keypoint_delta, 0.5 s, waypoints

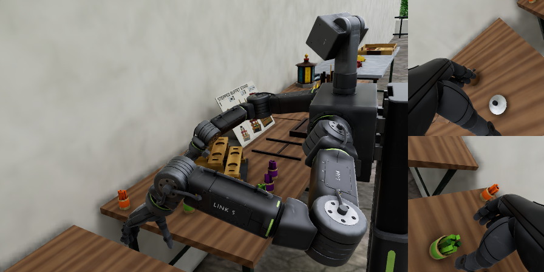R -120 595 1102, 1 100 0, -100 1 5, 61, tips 12 2 105, 17 76 106, 3 77 105, -10 77 102, -24 78 90. L -161 477 620, 0 100 0, 91 0 -42, 81, tips 13 10 103, 18 -89 104, 3 -90 105, -11 -90 102, -24 -88 86. Base. Camera 728, -3 36 93, 100 9 0

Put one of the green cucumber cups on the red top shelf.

R500534495499501502499500500t500500500i500500500m500501500r500500500l500500500 L500500500500500501500500501 B500500500
